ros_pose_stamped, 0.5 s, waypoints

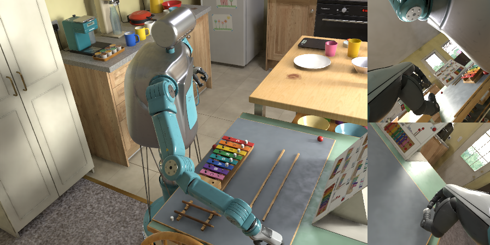R 479 -634 25, 0 0 -100, 99 -13 0, 2, tips 18 34 106, 18 58 108, 7 44 70. L 159 321 182, 59 -49 -64, -49 41 -76, 19, tips 16 -23 106, 17 -71 108, 7 -44 74. Base. Camera 417 -1447 1098, -19 82 -54, 98 16 -9
right_pose: {position: {x: 0.4795, y: -0.6342, z: 0.0249}, orientation: {x: -0.751, y: -0.660, z: -0.002, w: 0.001}}
right_gripper: {position: 0.0019}
right_thumb: {thumb_x: 0.0176, thumb_y: 0.0337, thumb_z: 0.1060}
right_index: {index_x: 0.0183, index_y: 0.0578, index_z: 0.1079}
right_middle: {middle_x: 0.0067, middle_y: 0.0435, middle_z: 0.0697}
left_pose: {position: {x: 0.1588, y: 0.3211, z: 0.1817}, orientation: {x: -0.384, y: 0.821, z: -0.381, w: 0.180}}
left_gripper: {position: 0.0193}
left_thumb: {thumb_x: 0.0164, thumb_y: -0.0230, thumb_z: 0.1062}
left_index: {index_x: 0.0169, index_y: -0.0707, index_z: 0.1076}
left_middle: {middle_x: 0.0065, middle_y: -0.0438, middle_z: 0.0740}
base: {forward: 0.0000, left: 0.0000, turn_left: 0.000}

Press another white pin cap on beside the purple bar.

right_pose: {position: {x: 0.4290, y: -0.5282, z: 0.0511}, orientation: {x: -0.535, y: -0.845, z: 0.000, w: 0.001}}
right_gripper: {position: 0.0000}
right_thumb: {thumb_x: 0.0178, thumb_y: 0.0400, thumb_z: 0.1027}
right_index: {index_x: 0.0203, index_y: 0.0499, index_z: 0.1039}
right_middle: {middle_x: 0.0067, middle_y: 0.0436, middle_z: 0.0644}
left_pose: {position: {x: 0.1588, y: 0.3212, z: 0.1817}, orientation: {x: -0.384, y: 0.821, z: -0.382, w: 0.180}}
left_gripper: {position: 0.0196}
left_thumb: {thumb_x: 0.0163, thumb_y: -0.0231, thumb_z: 0.1061}
left_index: {index_x: 0.0168, index_y: -0.0707, index_z: 0.1075}
left_middle: {middle_x: 0.0065, middle_y: -0.0437, middle_z: 0.0735}
base: {forward: 0.0000, left: 0.0001, turn_left: 0.000}
